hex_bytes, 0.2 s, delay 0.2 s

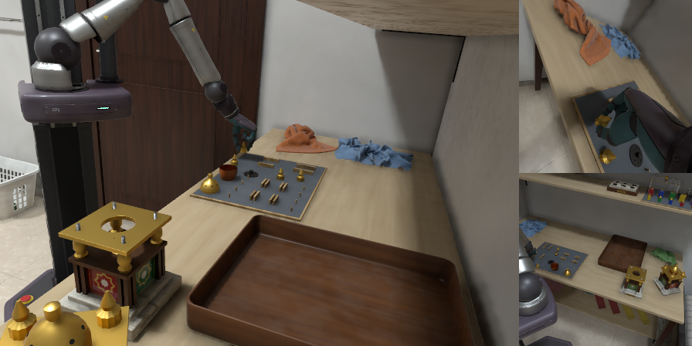R -25 418 1300, 0 100 0, 95 0 30, 9, tips 15 29 124, 16 63 125, 7 44 64, -10 41 57, -21 40 52. Camera 472, 3 37 93, 100 -8 0

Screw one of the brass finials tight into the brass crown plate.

74C7B67358047FF855FFF80080080080080080080080080080281A7F17FA8107F1
